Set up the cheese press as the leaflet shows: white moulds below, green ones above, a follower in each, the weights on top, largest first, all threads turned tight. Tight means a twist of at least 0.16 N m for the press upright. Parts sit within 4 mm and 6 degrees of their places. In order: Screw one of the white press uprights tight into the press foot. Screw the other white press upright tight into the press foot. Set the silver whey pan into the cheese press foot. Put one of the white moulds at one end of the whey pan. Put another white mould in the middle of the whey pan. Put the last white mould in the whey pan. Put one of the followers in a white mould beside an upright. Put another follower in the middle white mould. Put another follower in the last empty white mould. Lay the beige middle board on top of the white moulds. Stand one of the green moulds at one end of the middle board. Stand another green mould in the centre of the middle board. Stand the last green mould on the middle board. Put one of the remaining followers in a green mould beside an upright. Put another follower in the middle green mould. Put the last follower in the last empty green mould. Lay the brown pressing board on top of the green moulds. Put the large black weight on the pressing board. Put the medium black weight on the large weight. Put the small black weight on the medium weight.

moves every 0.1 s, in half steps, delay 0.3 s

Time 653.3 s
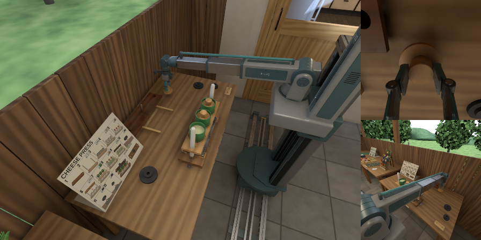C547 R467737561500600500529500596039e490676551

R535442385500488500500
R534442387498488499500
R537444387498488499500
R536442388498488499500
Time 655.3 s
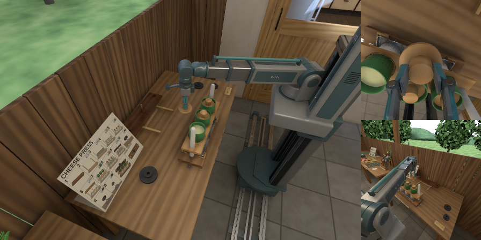C547 R504688457500600501493499600039e528634462

R556508398500490500500
R542510420500492500500
R530512447498494499500
R515508473498496499500
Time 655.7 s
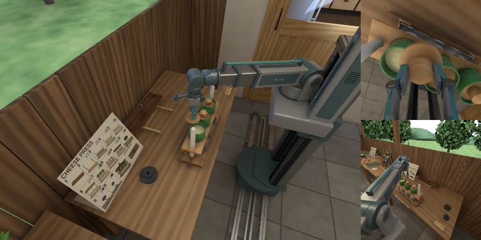C547 R515687436500600501486499599039e538633445

hold
hold
hold
R500508500
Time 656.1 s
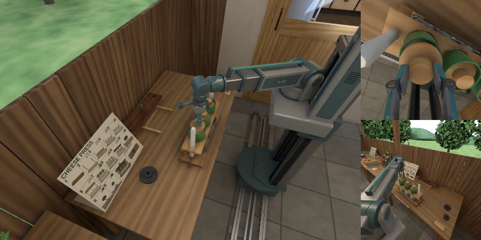C547 R520689427500600500482500598039e544635436

R500518500
R501530498
R500534500
R500536500
R500532500
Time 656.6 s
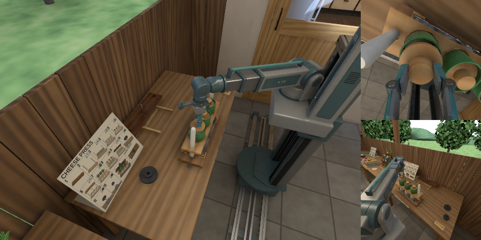C547 R520690427500600500482500598039e544636436

R500526500
R500520500500500500515
hold
R500504500
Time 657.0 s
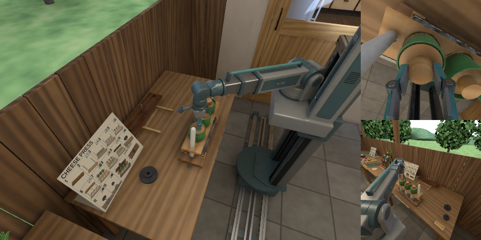C547 R520697427500600500482500598039e544641436

hold
hold
hold
hold
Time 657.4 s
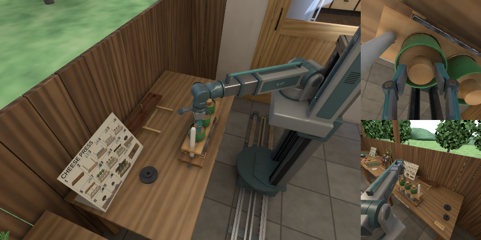C547 R520699427500600500482500598052e544643436

hold
R500486500
R499468502
R492438506500504500500
R480422517500510500482
R453436539500514500500
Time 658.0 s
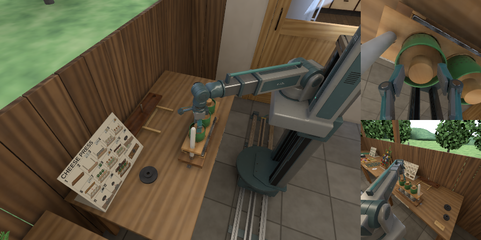C547 R520698427500600500482500598054e544643436

R429468561500516500500
R411502576500516500500
R401522581500516500500
R400530583500516500500
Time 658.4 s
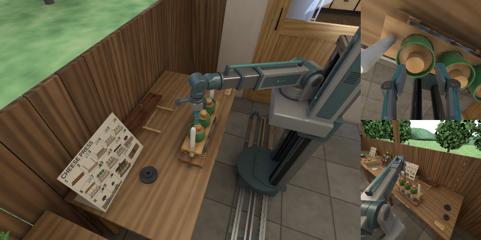C547 R516686431500600500488500599043e541633438

R397532583500516500500
R398534581502514501500
R398536581502514501500
R400536580502514501500
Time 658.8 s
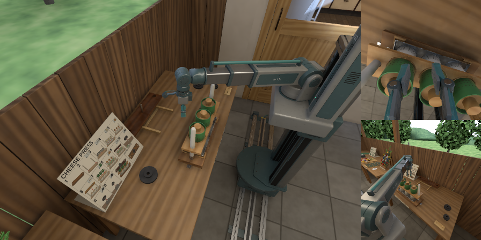C547 R498690446500600500498500600036e525635449

R398538581500516500500
R400538580500516500500
R398538578502514501500
R398538578502514501500
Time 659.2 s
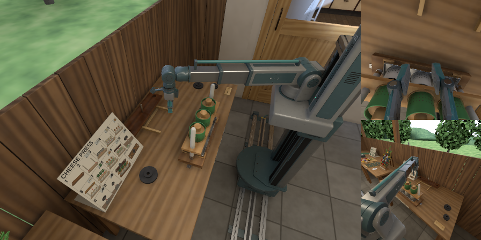C547 R480696460500600500506500600036e507640461

R398540578502514501500
R398540578500516500500
R399542577500516500500
R399544577500516500500
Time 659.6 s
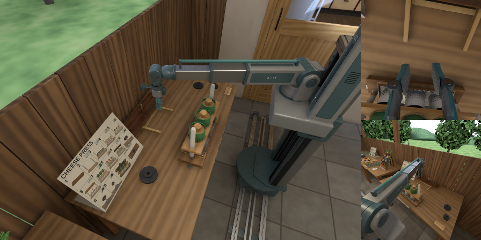C547 R464702472500600500514500599036e489646473

R399546574502514501500
R403544572502514501500
R410542565502512501500
R430534553500510500500
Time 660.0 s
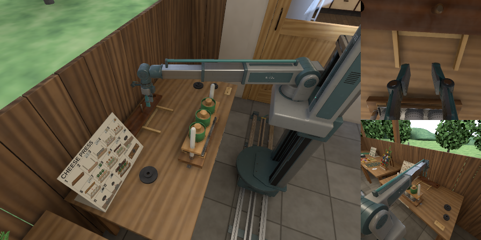C547 R444711488501600500525500597036e470652486

R450524536500508500500
R476512519
hold
R499502502
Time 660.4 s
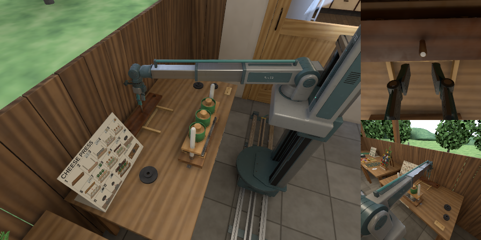C547 R430717498501600500531500595036e454659496

hold
hold
R500500500
R500502500
R500510500
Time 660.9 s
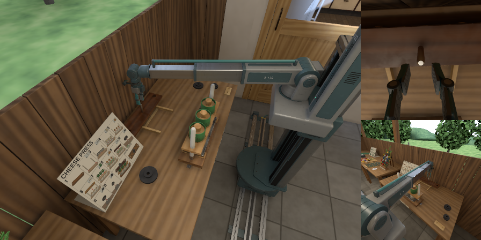C547 R427719501501600500533500594036e451661498

R500522500
R499532502
R499538502
R500538500
R500536500
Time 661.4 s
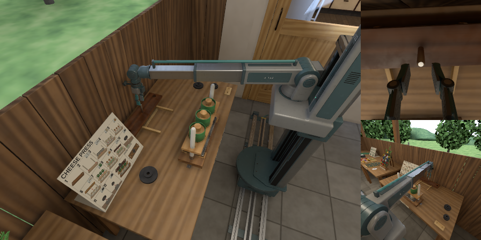C547 R427721500500600500533500594036e451662498

R500536500
R500536500
R500534500
R500528500
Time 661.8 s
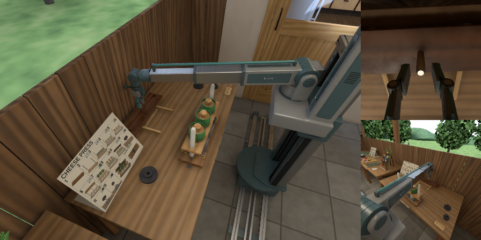C547 R426727501501600500533500594036e451668498

R500518500
hold
hold
R500500500499500502464
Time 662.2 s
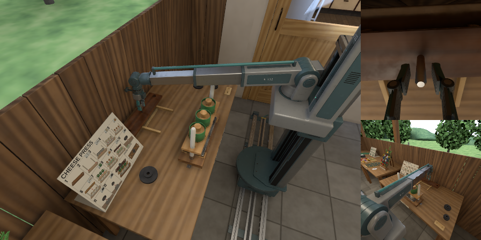C547 R426733501501600500533500594036e451673498

hold
hold
hold
hold
